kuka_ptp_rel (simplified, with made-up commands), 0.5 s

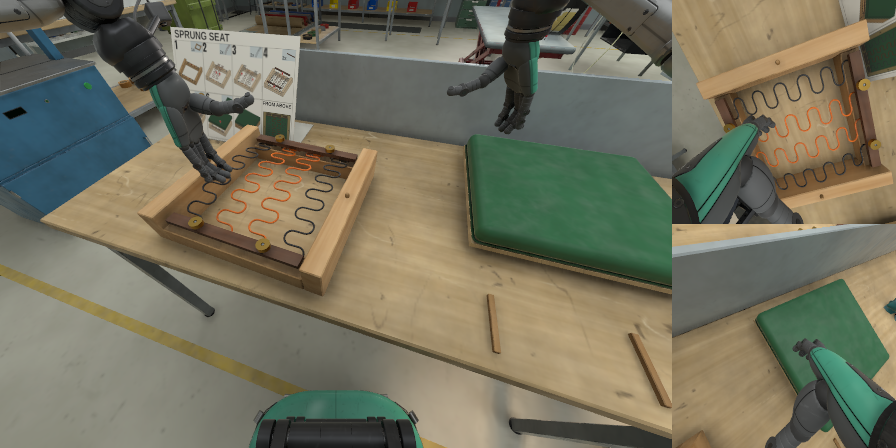R joints 108 34 -75 53 72 -106 99, 673 -292 189, -2 46 -89, 12 -88 -46, 96, tips 15 -36 106, 21 130 107, 4 131 108, -12 131 104, -30 123 86. L joints 132 54 -114 91 124 -77 122, 568 168 186, 1 -85 -53, -2 -53 85, 96, tips 15 36 106, 21 -130 107, 4 -130 108, -13 -131 105, -30 -124 85. Torso joints 176. Base. Head 0 38. Camera 193 -3 413, 63 0 -78, 0 -100 0

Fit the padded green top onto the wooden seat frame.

R: PTP_REL {A1 -0.30, A2 0.59, A3 0.14, A4 0.40, A5 0.12, A6 0.15, A7 -0.13}
L: PTP_REL {A1 -0.02, A2 -0.61, A3 0.03, A4 -0.15, A5 0.00, A6 0.06, A7 0.40}
SET_base({forward -9.8, left -37.8, turn_left -2.84})
